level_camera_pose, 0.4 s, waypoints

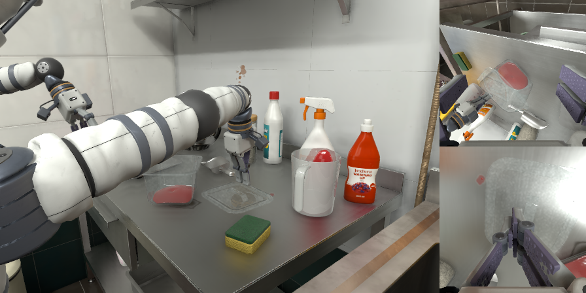R 63 317 799, 9 99 15, -71 17 -68, 0. L -335 205 783, 52 82 -23, -50 51 70, 120. Camera 373, 0 27 96, 100 2 0
R516579450509599515429517432000 L416551446552582477450551570120

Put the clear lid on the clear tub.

R512579449506599511423512438035
